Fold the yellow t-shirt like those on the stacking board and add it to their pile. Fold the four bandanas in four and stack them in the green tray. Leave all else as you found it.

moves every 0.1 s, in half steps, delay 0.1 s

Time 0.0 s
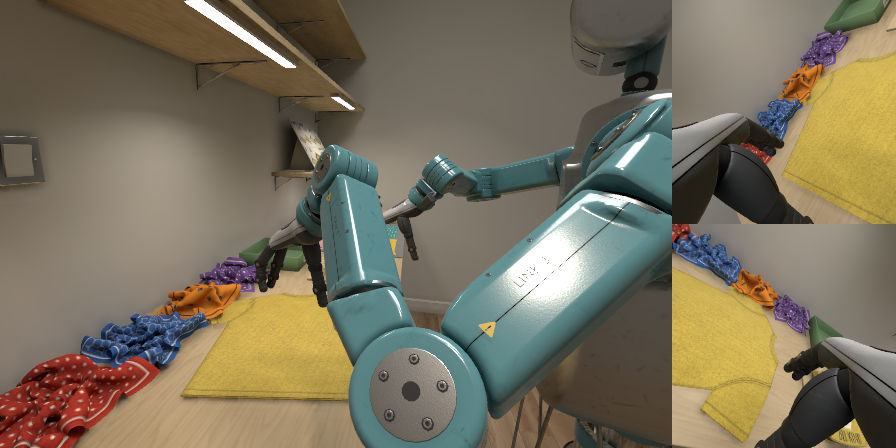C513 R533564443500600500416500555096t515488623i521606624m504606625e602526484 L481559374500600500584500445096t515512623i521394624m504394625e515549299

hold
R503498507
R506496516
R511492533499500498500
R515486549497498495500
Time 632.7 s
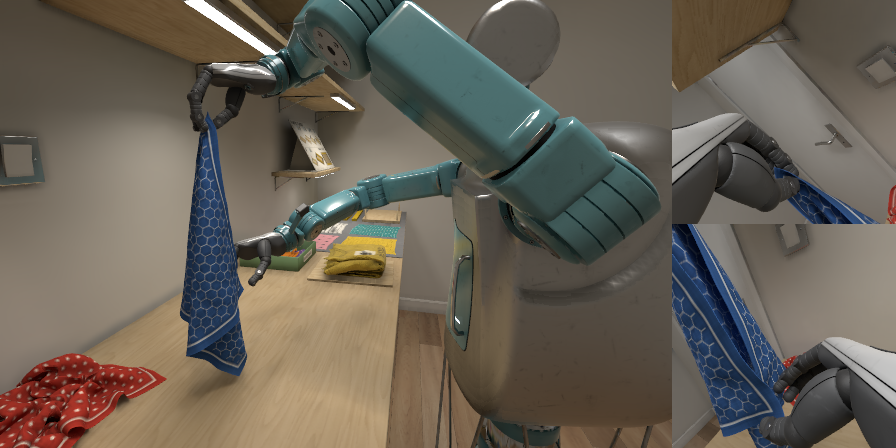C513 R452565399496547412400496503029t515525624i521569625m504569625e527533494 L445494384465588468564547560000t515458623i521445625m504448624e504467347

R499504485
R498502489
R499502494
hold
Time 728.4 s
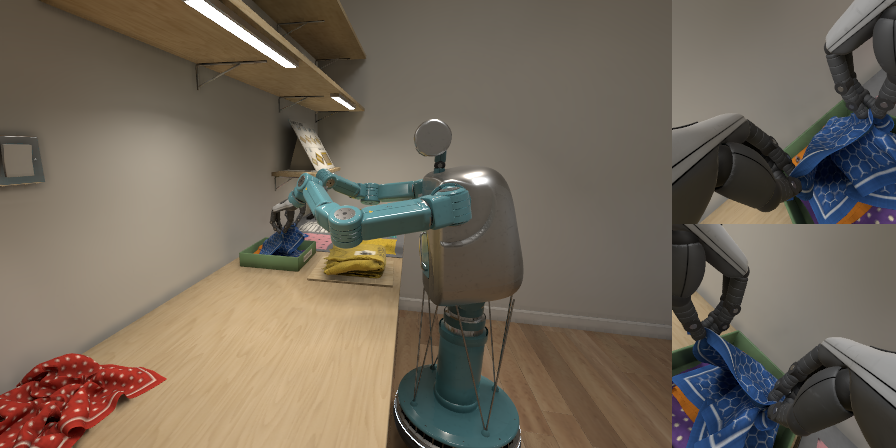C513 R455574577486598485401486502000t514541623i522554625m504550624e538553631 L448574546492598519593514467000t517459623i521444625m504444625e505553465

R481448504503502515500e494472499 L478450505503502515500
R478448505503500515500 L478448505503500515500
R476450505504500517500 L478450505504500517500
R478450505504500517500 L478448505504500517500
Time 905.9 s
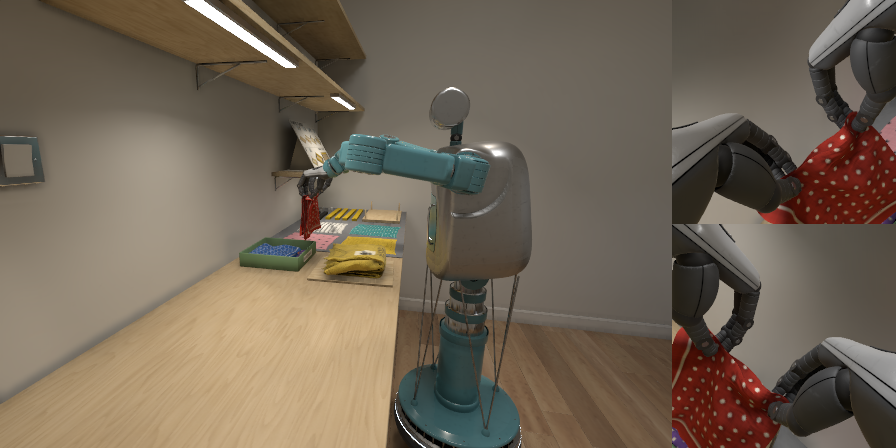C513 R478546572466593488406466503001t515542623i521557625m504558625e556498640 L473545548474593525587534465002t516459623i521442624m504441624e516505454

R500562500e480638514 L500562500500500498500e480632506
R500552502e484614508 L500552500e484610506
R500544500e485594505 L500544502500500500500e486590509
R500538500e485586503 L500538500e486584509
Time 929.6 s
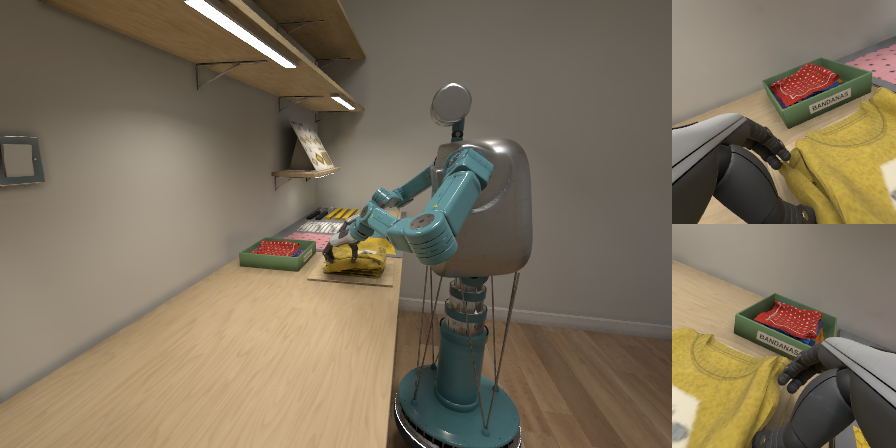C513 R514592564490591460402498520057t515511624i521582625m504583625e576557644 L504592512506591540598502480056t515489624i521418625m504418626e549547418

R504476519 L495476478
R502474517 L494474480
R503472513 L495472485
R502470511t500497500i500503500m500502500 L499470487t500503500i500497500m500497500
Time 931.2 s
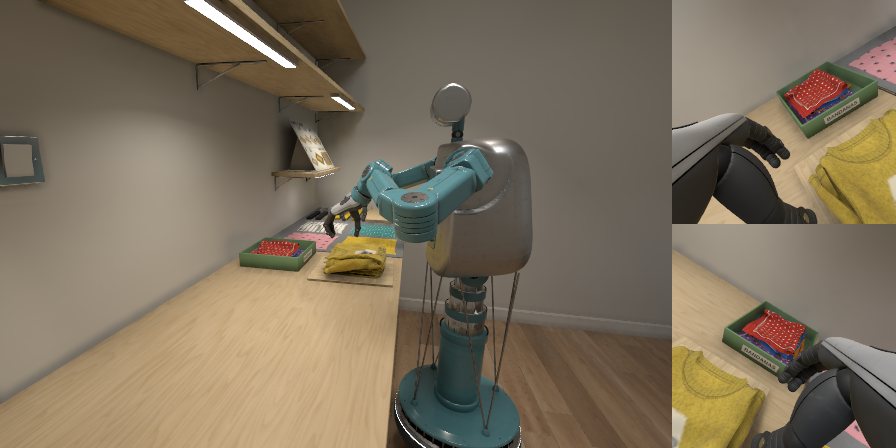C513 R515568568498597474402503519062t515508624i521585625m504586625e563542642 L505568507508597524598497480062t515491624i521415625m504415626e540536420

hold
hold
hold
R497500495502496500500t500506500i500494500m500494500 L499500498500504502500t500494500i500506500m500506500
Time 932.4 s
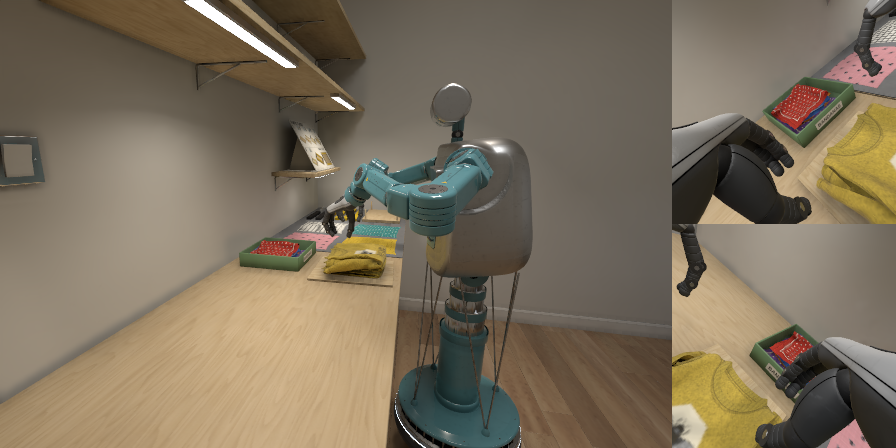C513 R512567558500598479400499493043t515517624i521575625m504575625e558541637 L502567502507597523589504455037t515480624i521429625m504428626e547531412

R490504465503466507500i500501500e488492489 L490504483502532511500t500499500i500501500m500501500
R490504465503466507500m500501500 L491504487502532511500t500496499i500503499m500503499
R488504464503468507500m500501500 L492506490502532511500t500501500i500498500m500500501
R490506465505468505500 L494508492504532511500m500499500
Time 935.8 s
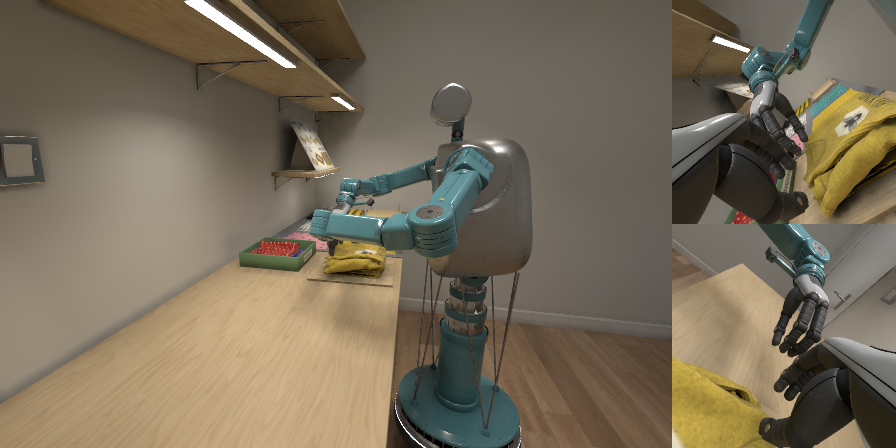C513 R500580526493599485453484413033t515523624i521571625m504572625e547542619 L495579500501587550498550413027t516474624i521432625m504432625e549543415

R488502499503514497500
R488502497503514497500
R488504497505514497500
R490506498505514497500
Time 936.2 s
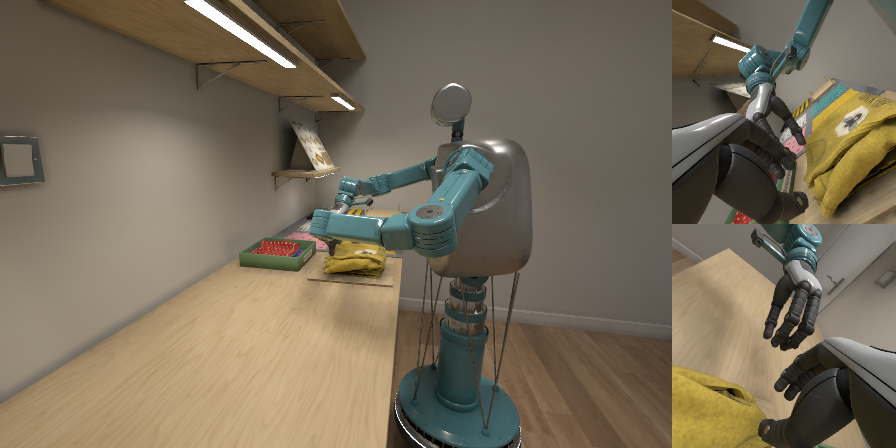C513 R497581526495599488444487418034t515522624i521571625m504572625e545541616 L495579500501587550498550413027t516474624i521432625m504432625e549543415

R490506498505514497500
R488506497505514497500
R488506497505516497500
R490506498505516497500
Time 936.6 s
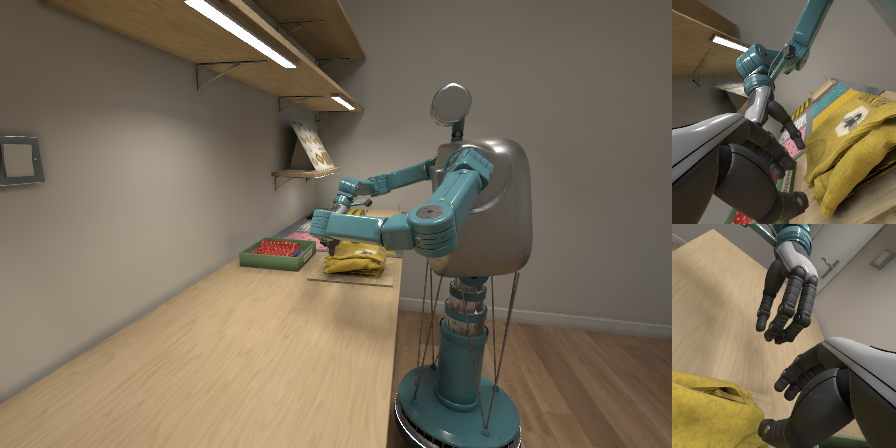C513 R495582525496600492436492424034t515522624i521571625m504572625e544541613 L495579500501587550498550413027t516474624i521432625m504432625e549543415

R490506498505516497500
R492508498505516497500
R492508498505518495500
R492510498505518495500
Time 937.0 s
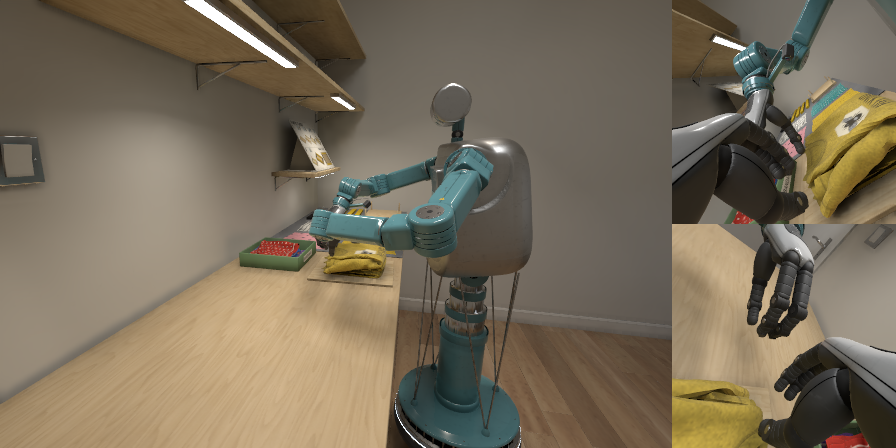C513 R493584525498600496427496432034t515522624i521571625m504572625e543541610 L495579500501587550498550413027t516474624i521432625m504432625e549543415

R492510498505518495500
R494512499505518497500
R496512499505518497500
R498512500505514497500
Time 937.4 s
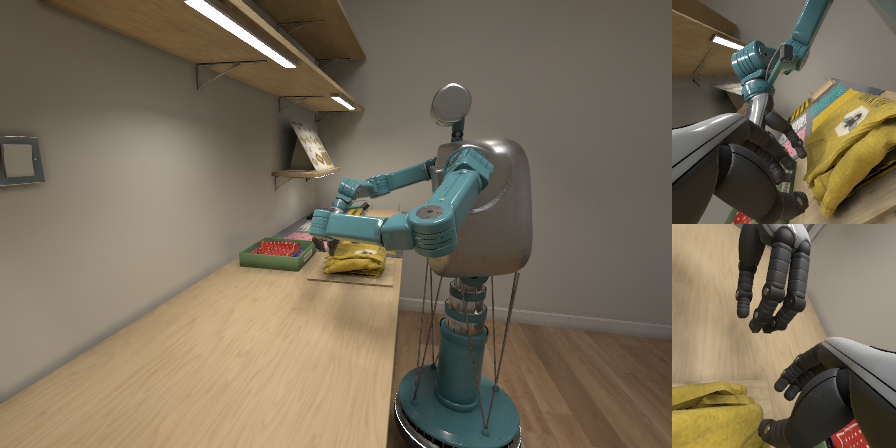C513 R492586525501600500419501442034t515522624i521571625m504572625e543541606 L495579500501587550498550413027t516474624i521432625m504432625e549543415

R500512500502508499500
R500512500502504499500
R500512500502504499500
R500512498
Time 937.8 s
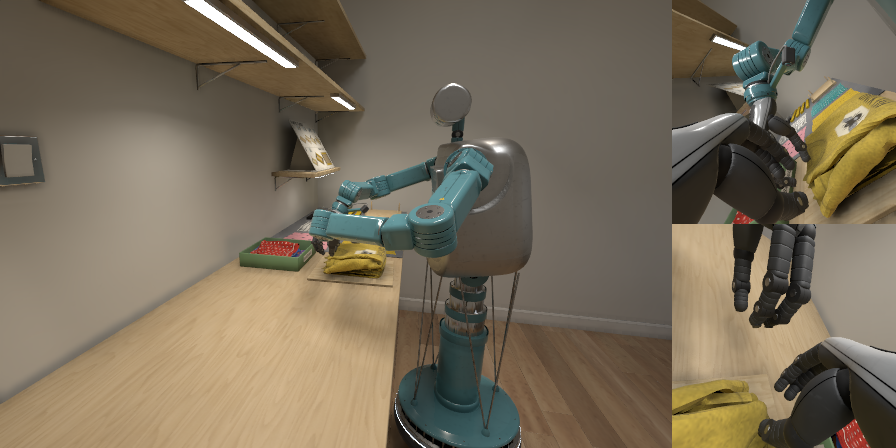C513 R492588525503600502415503447034t515522624i521571625m504572625e542542604 L495579500501587550498550413027t516474624i521432625m504432625e549543415

R500512500500502500500
R500512500
R500512500
R500512500
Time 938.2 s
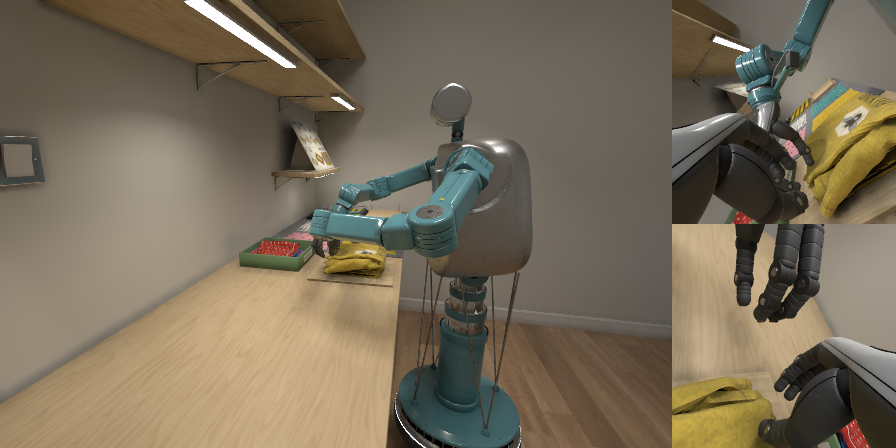C513 R492591525503600502415504448034t515522624i521571625m504572625e543543603 L495579500501587550498550413027t516474624i521432625m504432625e549543415

R500512500
R500512500
R500512500
R500512500e500498500
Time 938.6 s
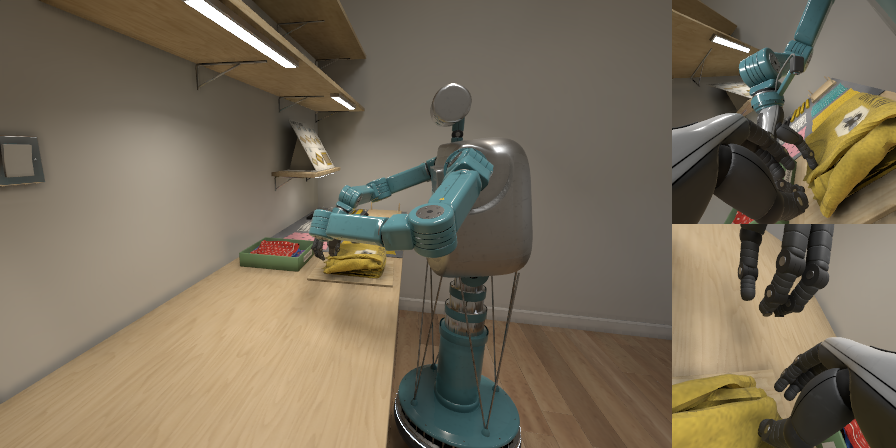C513 R492593525503600502415503448034t515522624i521571625m504572625e543545603 L495579500501587550498550413027t516474624i521432625m504432625e549543415

R500512500
R500510502
R500510502
R500500500
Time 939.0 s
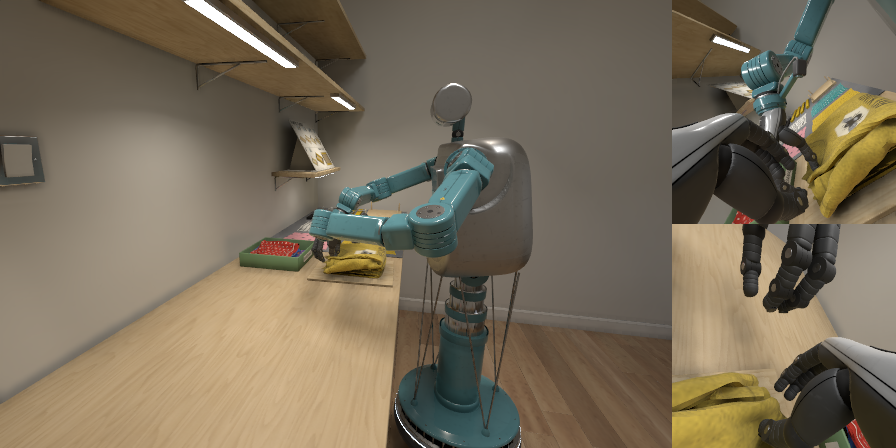C513 R492595525503600502415503448034t515522624i521571625m504572625e543544602 L495579500501587550498550413027t516474624i521432625m504432625e549543415

hold
Rt499499501
hold
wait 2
R501502502500500498500t500502500
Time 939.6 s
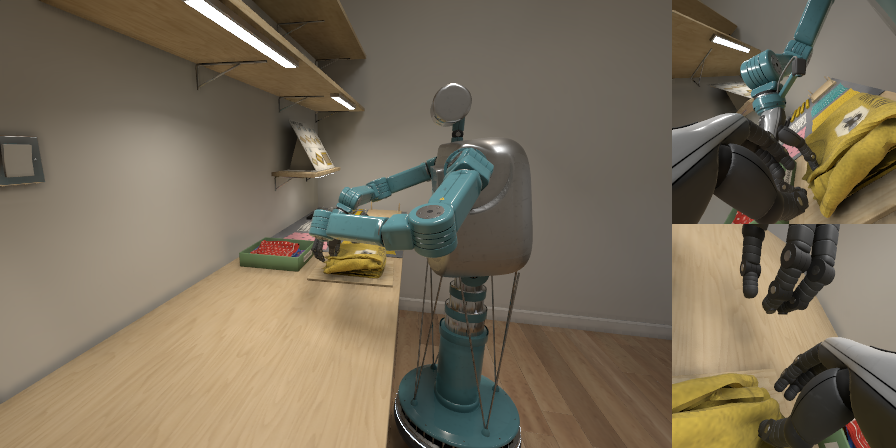C513 R492594525503600502415504448035t515522625i521571625m504572625e543544602 L495579500501587550498550414027t516474624i521432625m504432625e549543415

R503502503501500494500t501506499i500498500m500499500
R503502503503500495500t500503499i500499500
R503500503503500495500t500504500i500496500m500496500
R503500503i500496500m500496500
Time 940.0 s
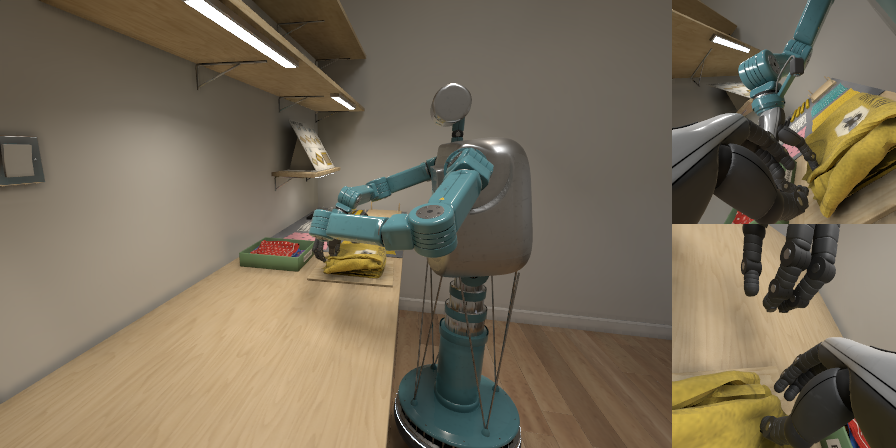C513 R493595525506600504415507448030t515526624i521570625m504571625e543544602 L495579500501587550498550413027t516474624i521432625m504432625e549543415

R503500503t500503500m500496500
R503500503t500503500i500496500m500496500
R503500503t500504500i500496500m500496500
R505500503i500496500m500496500
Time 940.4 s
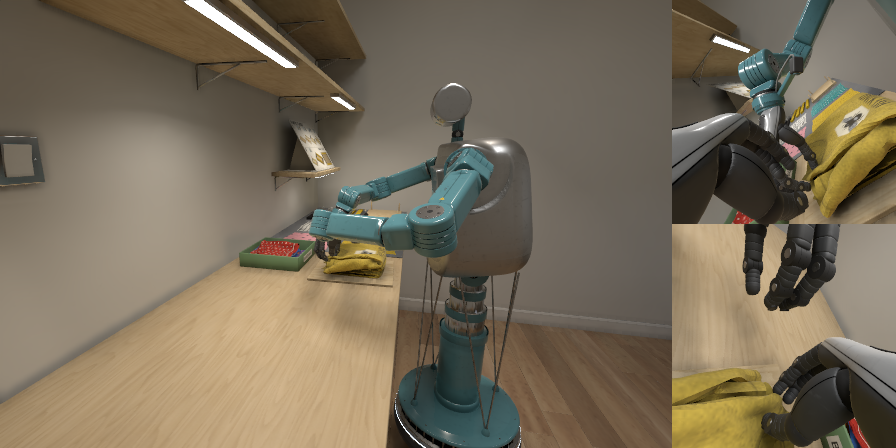C513 R493594526507600504415508448021t516530624i521565625m504566625e543544602 L495579500501587550498550413027t516474624i521432625m504432625e549543415

R505500503t500503500i500496500m500496500
R503500503t500504500i500496500m500496500
R503500503i500496500m500496500
R503500503t499503500i500495500m500496500
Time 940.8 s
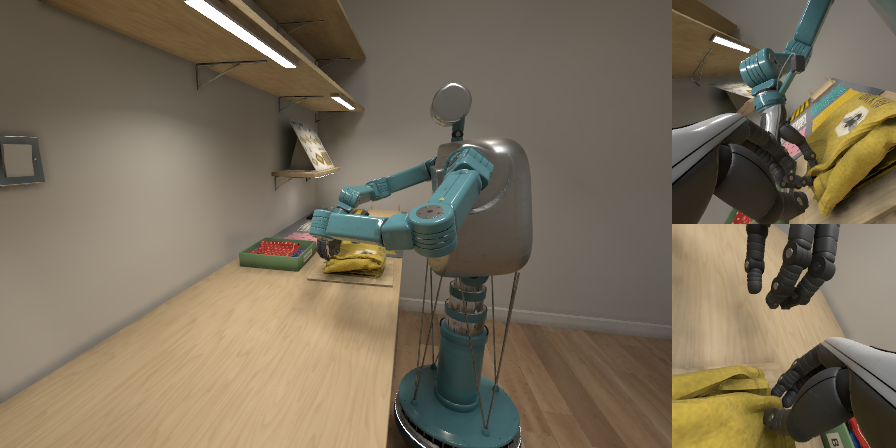C513 R494594526507600504415508448012t516534624i521561625m504561625e543544603 L495579500501587550498550413027t516474624i521432625m504432625e549543415

R504500501i500498500m500499500
R502500500t500507498i500495498m500498499
Rt501512496i500493497m500496498
Rt501512496i500493497
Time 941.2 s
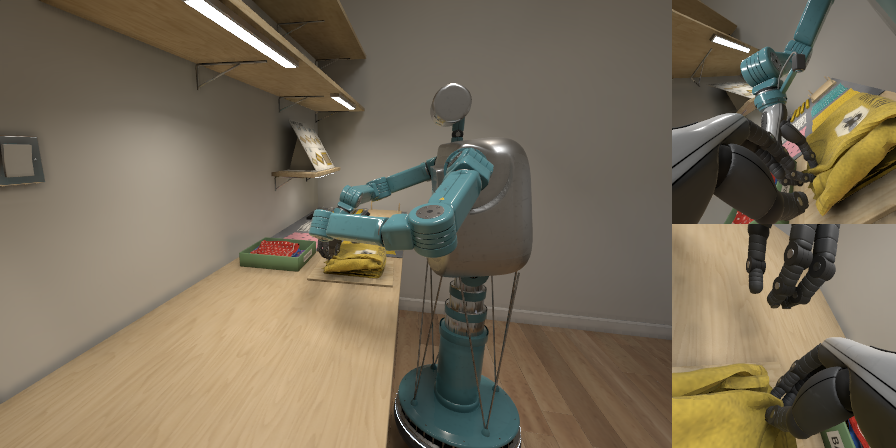C513 R495594527507600504415508448006t515537624i521557625m504559625e543544604 L495579500501587550498550413027t516474624i521432625m504432625e549543415

hold
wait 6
R500496500
R502494500
R501490502
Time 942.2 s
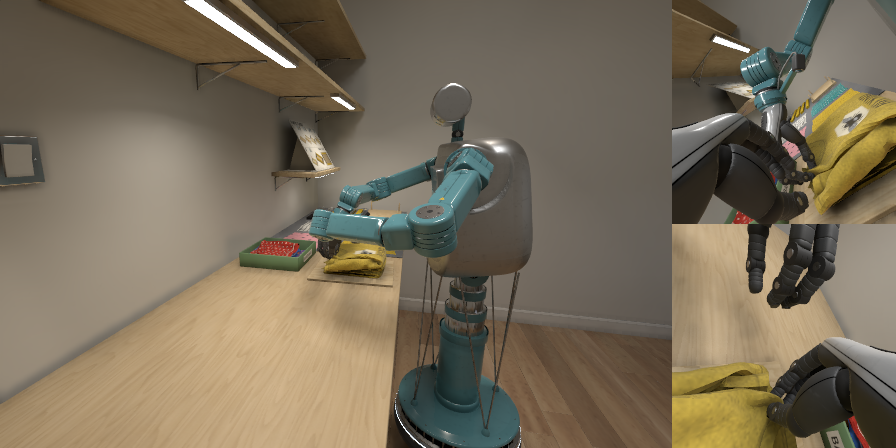C513 R495594527507600504415508448001t516540623i522556624m504556624e543544604 L495579500501587550498550413027t516474624i521432625m504432625e549543415

R503486503
R503484503
R503484503
R503484505
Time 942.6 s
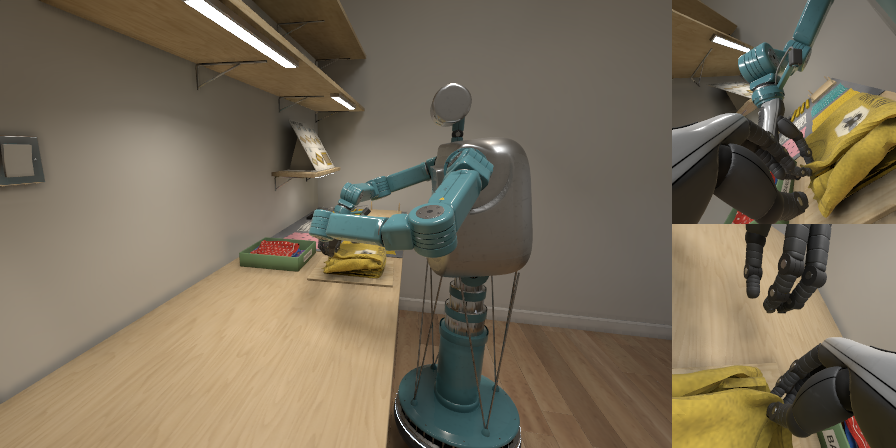C513 R495591527507600504415508448000t516540623i522556624m504556624e543543605 L495579500501587550498550413027t516474624i521432625m504432625e549543415

R503486505
R501488502
R502492500
hold
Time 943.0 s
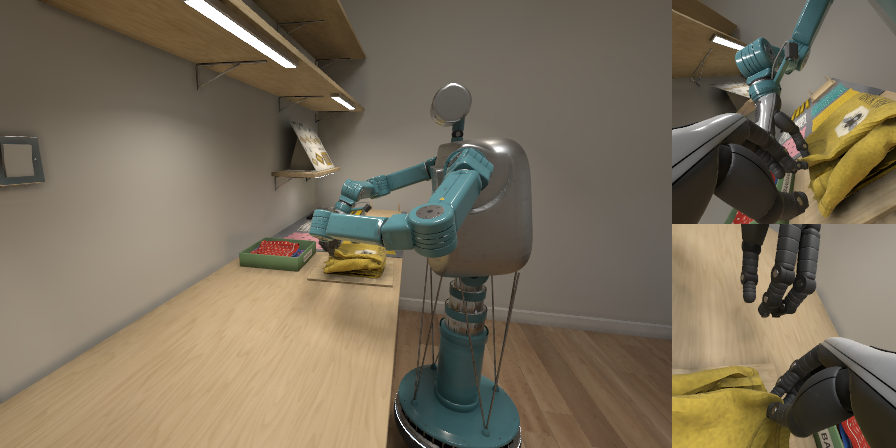C513 R496588528507600504415508448000t516541623i522556624m504556624e543542606 L495579500501587550498550413027t516474624i521432625m504432625e549543415

R500498500
hold
hold
hold
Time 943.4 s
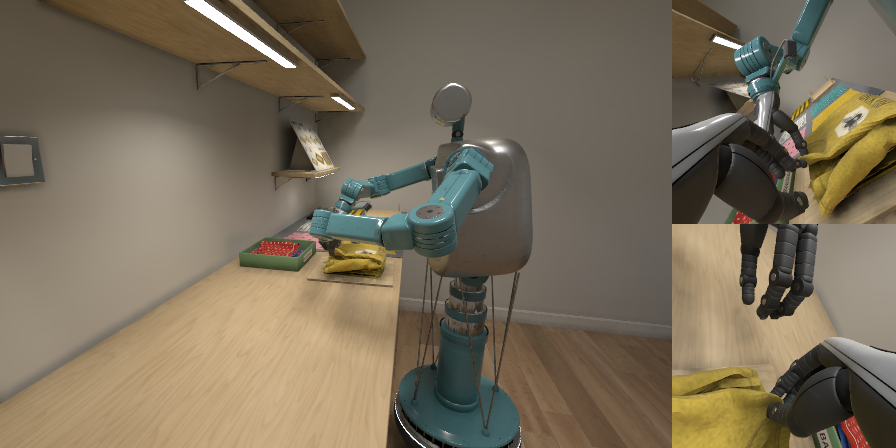C513 R496588528507600504415508448000t516541623i522556624m504556624e543541606 L495579500501587550498550413027t516474624i521432625m504432625e549543415

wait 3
R501502502
hold
R500500500
hold
hold
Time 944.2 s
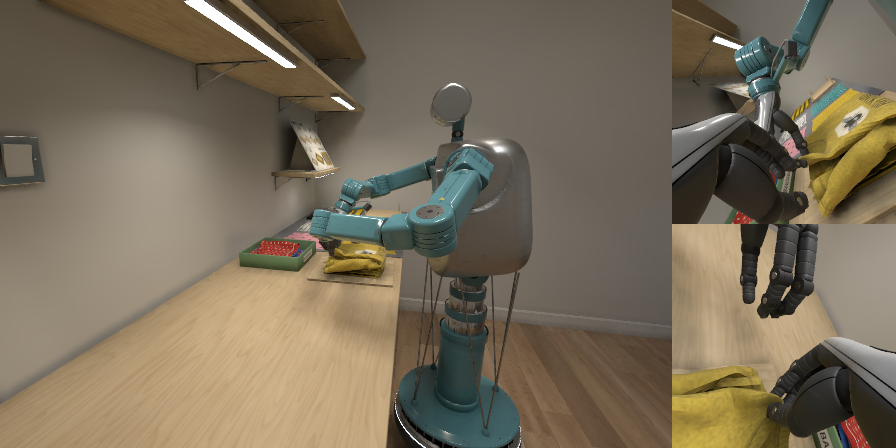C513 R496588528507600504415508448000t516541623i522556624m504556624e543541606 L495579500501587550498550413027t516474624i521432625m504432625e549543415

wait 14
R501498502500498500500 Lt500501500i500499500m500499500
R503496503500496502500 L501502502498502500500
R505490503497492503500 L501504504
R507488504495490505500 L503508507496502501500
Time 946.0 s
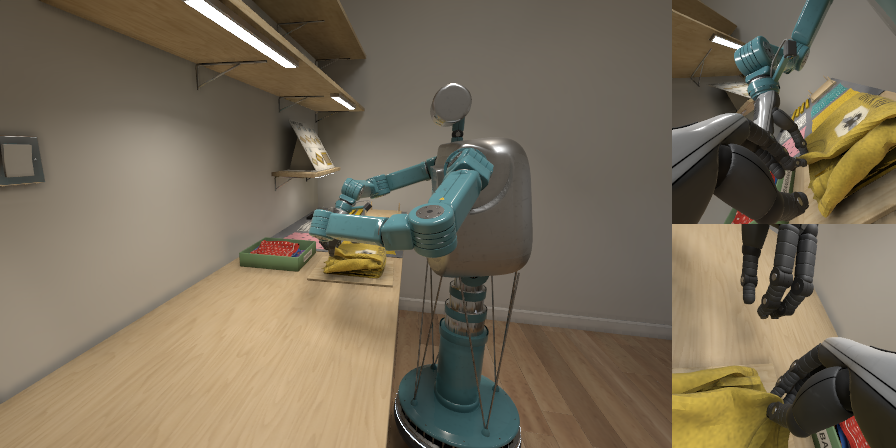C513 R496587528506600504416508447000t516541623i522556624m504556624e543541607 L495579500501587550498550413028t515475624i521432625m504431625e549543416

R506486508494486507500 L504508507496504501500
R508484508494484507500i499494498 L504508509496504501500
R510484509494484509500 L504510509494504501500
R510484509494484509500 L504510511494504499500
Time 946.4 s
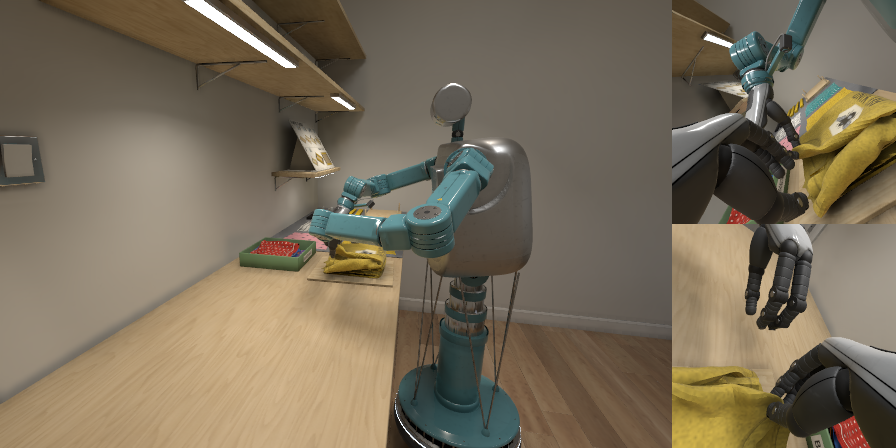C513 R498584530502600501421502439000t516541623i521556624m504556624e544541612 L496580501502588547495547412029t515475624i521431625m504431625e548543417

R510486509494482509500 L504510511494504499500
R510488509492482506500 L504510511496502501500
R510488509492484506500 L505510512496502501500
R510488511490484506500e511496531 L505508514496502501500
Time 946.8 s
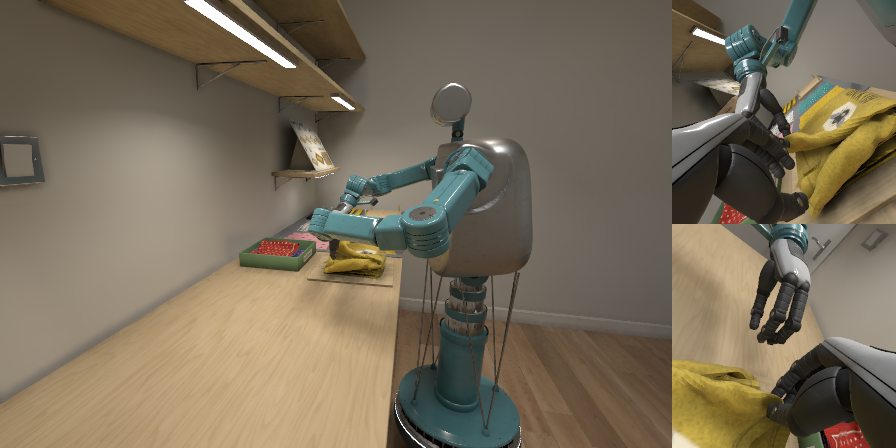C513 R500581531496600496429494430000t516541623i521556624m504556624e546541618 L497583503503590543493544410029t515475624i521431625m504431625e546544418

R508490510490484508500e513496532 L505508514496502501500
R508492510490484508500 L505508514496502499500
R510492509492484506500 L505508515496502499500
R510492509492484506500 L505508515496502501500
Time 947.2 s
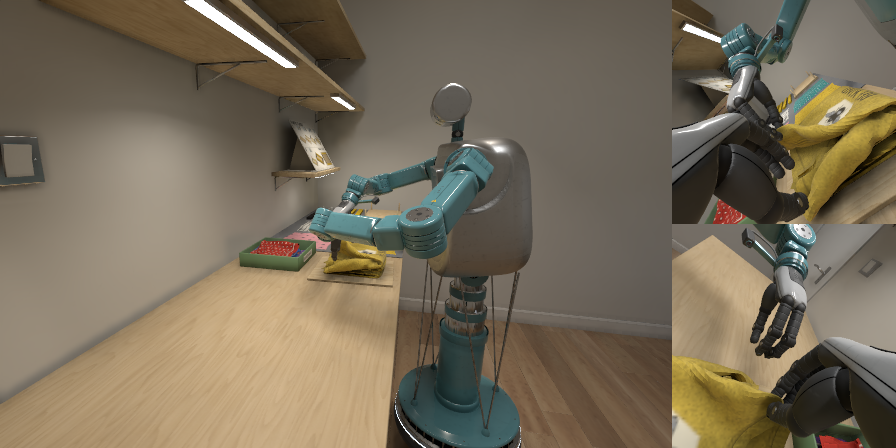C513 R501579533491599488438485423000t516541623i521556624m504556624e549541624 L498585506504591541492541409029t515475624i521431625m504431625e545545420

R508492508492486506500 L503508515496502501500
R506494508492488506500 L503506513
R504496507493492503500 L502504509498502500500
R503498503496494501500 L503504507
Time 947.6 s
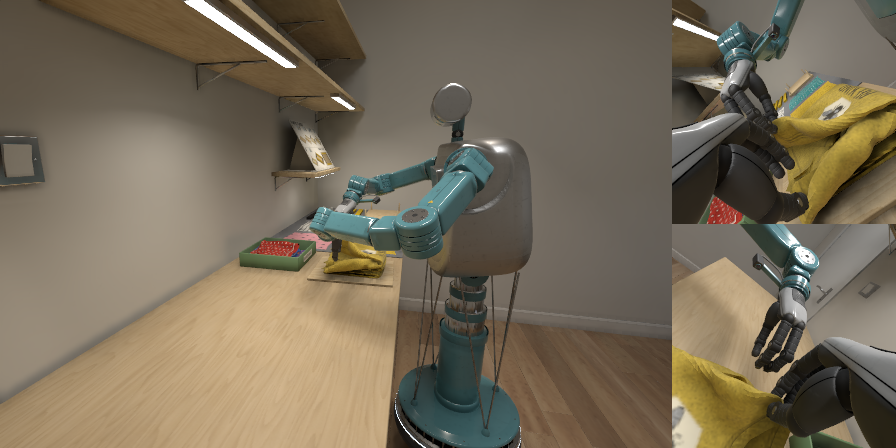C513 R503578534488598482447478418000t516541623i521556624m504556624e552541629 L499586509504592538491538408029t515475624i521431625m504431625e544546421

hold
hold
hold
L504500501
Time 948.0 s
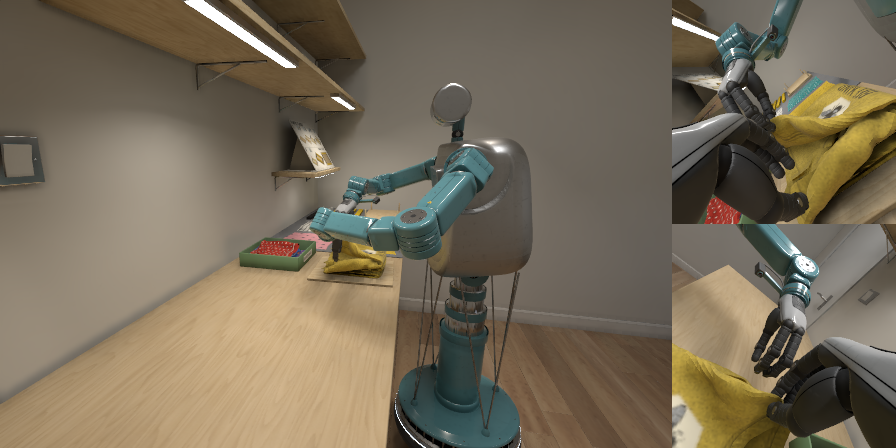C513 R504577535488597480449476417000t516541623i521556624m504556624e552542630 L499587510504593538490538408029t515475624i521431625m504431625e543546422

L505502503
L509506506498502501500
L512510509
L514512511500504500500
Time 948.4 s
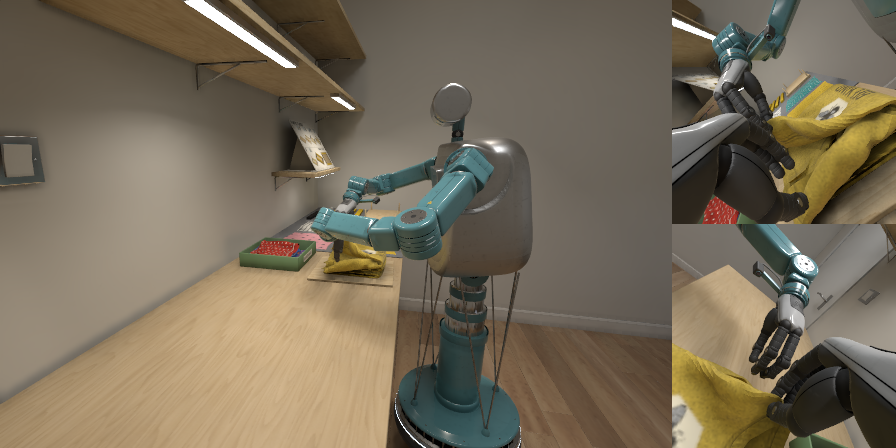C513 R504577535488597480449476417000t516541623i521556624m504556624e552542630 L500587510504593537489537408029t515475624i521431625m504431625e543546422

L512514509
L507516506500504500500
L503518503
L501518502
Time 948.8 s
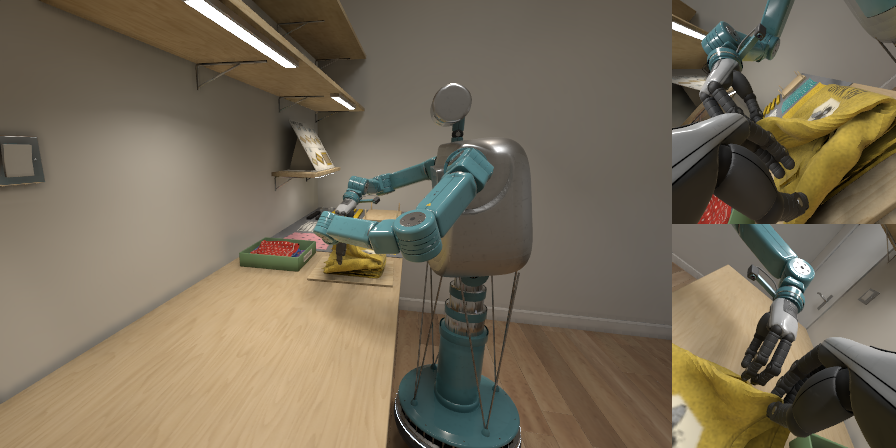C513 R504577535488597480449476417000t516541623i521556624m504556624e552542630 L503591512505593537487537408029t515475624i521431625m504431625e543548423

L500518500
L500516500
L500512500
L500506500
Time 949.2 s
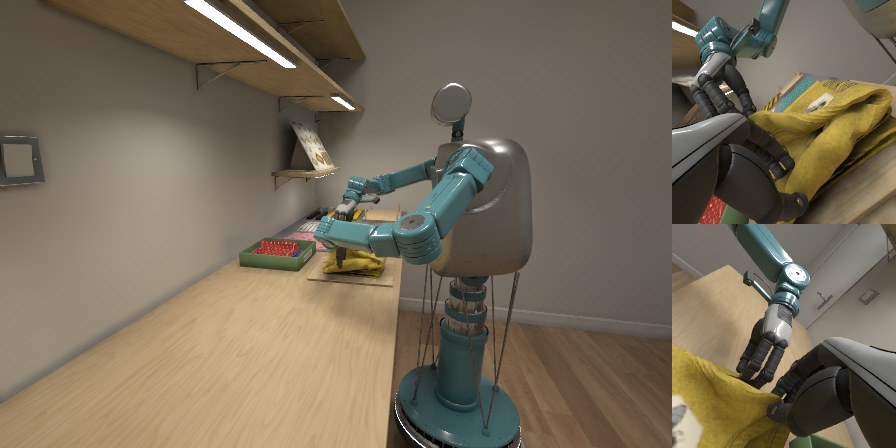C513 R504577535488597480449476417000t516541623i521556624m504556624e552542630 L503594512505593537487537408029t515475624i521431625m504431625e544549424

hold
hold
L500498502t500498500i500502500m500502500
L501498504t500497500
L501498504t500499500m500502500
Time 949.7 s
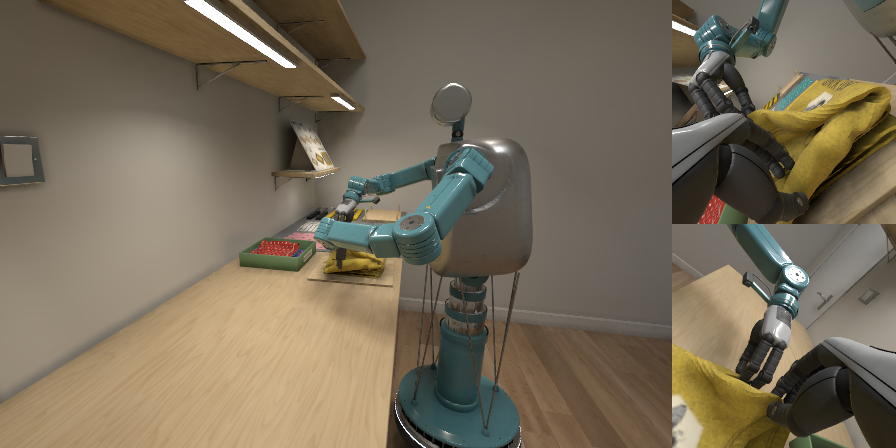C513 R504577535488597480449476417000t516541623i521556624m504556624e552542630 L503594513505593537487537408027t516474624i521432625m504432625e544550424

L501498504t500496500i500505500m500505500
L501498504i500504500
L501498504i500505500m500505500
L501498504t499497500m500503500
